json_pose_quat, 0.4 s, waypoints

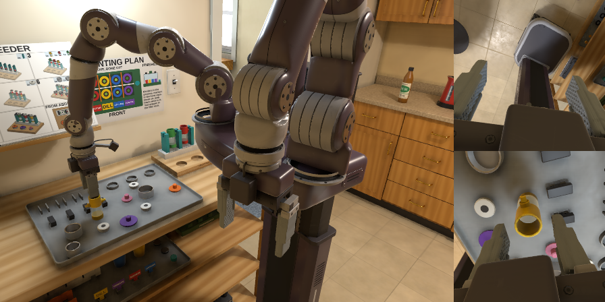R 396 -382 998, 0 0 -100, 7 -100 0, 52. L 280 256 1214, -1 0 -100, 29 -96 0, 94. Base. Camera 551 548 1538, -54 -73 -42, -81 58 3
{"right": {"position": [0.396, -0.382, 0.998], "rotation": [0.002, 0.999, 0.035, 0.000], "gripper": 0.052}, "left": {"position": [0.280, 0.256, 1.214], "rotation": [0.001, -0.989, -0.148, 0.003], "gripper": 0.094}, "base": [0.000, 0.000, 0.000]}

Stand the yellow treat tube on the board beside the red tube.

{"right": {"position": [0.392, -0.378, 0.975], "rotation": [0.004, 0.999, 0.053, 0.005]}}
